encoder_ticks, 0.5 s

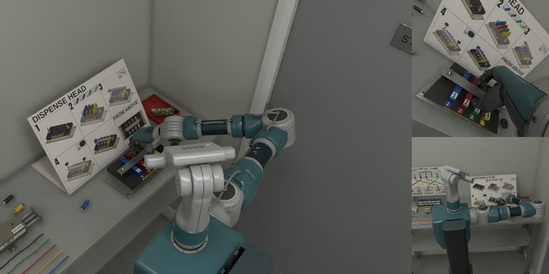R joints 88 91 -106 118 54 -40 46, 470 -363 83, 5 4 -100, 100 -3 5, 38, tips 15 22 125, 24 71 126, 7 77 126, -10 40 66, -21 39 59. Torso joints 723. Base. Camera -190 478 1331, 31 -61 -73, -82 -56 12
3048,3080,837,3387,2662,1593,2574,38,15,22,125,24,71,126,7,77,126,-10,40,66,-21,39,59,723,0,0,2048

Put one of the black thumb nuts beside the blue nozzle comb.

3058,3172,843,3474,2492,1632,2687,35,16,22,125,24,72,125,7,71,125,-10,40,65,-22,40,58,723,0,0,2048
